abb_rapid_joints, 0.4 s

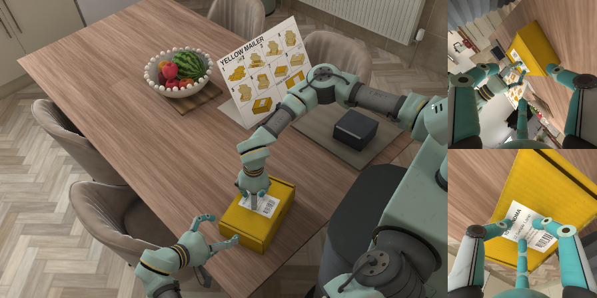R joints 88 7 -105 89 -119 88 51, 484 32 91, 4 0 -100, -99 -12 -4, 39, tips 0 -28 147, 24 14 146, -24 14 146. L joints 49 59 -53 92 -80 88 76, 456 228 166, -8 -84 -54, 5 54 -84, 88, tips 0 52 146, 45 -25 146, -45 -26 146. Torso joints 360. Base. Camera 59 574 1127, 46 -47 -75, -79 -61 -9
T_ROB_R: MoveAbsJ [88.4,7.0,-105.5,89.0,-119.3,87.6,50.6], vmax, fine, tool0;
T_ROB_R: g_MoveTo 39.4;
T_ROB_R: Set_thumb [0.0,-28.0,147.1];
T_ROB_R: Set_index [24.3,13.5,146.3];
T_ROB_R: Set_middle [-23.6,13.7,146.2];
T_ROB_L: MoveAbsJ [49.3,59.1,-52.8,91.7,-80.3,88.0,76.5], vmax, fine, tool0;
T_ROB_L: g_MoveTo 88.0;
T_ROB_L: Set_thumb [0.0,52.2,146.2];
T_ROB_L: Set_index [45.1,-25.5,146.3];
T_ROB_L: Set_middle [-45.2,-25.8,146.1];
Set_torso [359.6];
Set_base [0.0,0.0,0.0];

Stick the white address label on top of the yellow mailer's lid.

T_ROB_R: MoveAbsJ [88.3,8.2,-105.7,95.2,-121.1,88.1,55.5], vmax, fine, tool0;
T_ROB_R: g_MoveTo 40.0;
T_ROB_R: Set_thumb [0.0,-28.1,146.8];
T_ROB_R: Set_index [24.9,14.3,146.8];
T_ROB_R: Set_middle [-23.0,13.8,146.3];
T_ROB_L: MoveAbsJ [49.2,59.2,-52.8,91.8,-80.2,87.9,76.5], vmax, fine, tool0;
T_ROB_L: g_MoveTo 88.5;
T_ROB_L: Set_thumb [0.0,52.3,146.2];
T_ROB_L: Set_index [45.3,-25.7,146.3];
T_ROB_L: Set_middle [-45.3,-25.6,146.0];
